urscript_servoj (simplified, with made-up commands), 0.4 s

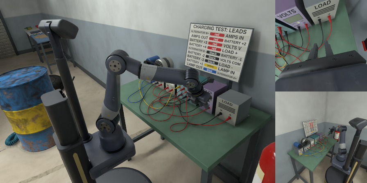R joints 45 23 77 23 60 -53, 482 -310 157, 49 -1 -87, 0 -100 1, 25. Torso joints 398. Base. Camera -215 -815 723, 45 75 -48, 82 -56 -10
servoj([0.7795, 0.3965, 1.3501, 0.4041, 1.0474, -0.9258])
rq_move(197)
set_torso([0.398])
set_base([0.000, 0.000, 0.0000])

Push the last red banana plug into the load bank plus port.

servoj([0.8225, 0.1861, 1.4992, 0.4145, 1.1170, -0.9450])
set_base([0.000, 0.000, 0.0007])
